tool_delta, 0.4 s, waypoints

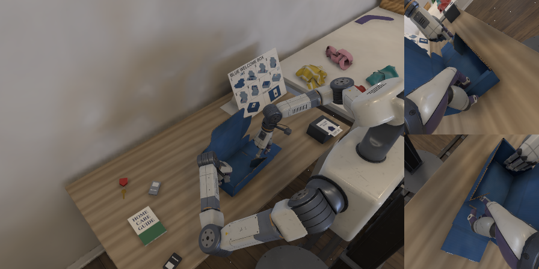R 337 1101 975, 39 87 31, -67 50 -55, 0, tips 33 78 95, 23 143 97, 6 40 64, -10 37 58, -22 37 55. L 100 1130 787, -10 99 -7, -77 -12 -63, 3, tips 16 -34 124, 20 -53 126, 3 -52 124, -13 -50 121, -28 -51 109. Base. Camera 1169, 0 72 70, 100 -1 0

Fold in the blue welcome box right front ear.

R514511496500500500500t500500500i513502498r500500501l500500501 L500500512500501500497t503470486i499518492m501506497r501503499l500500500 B500501500
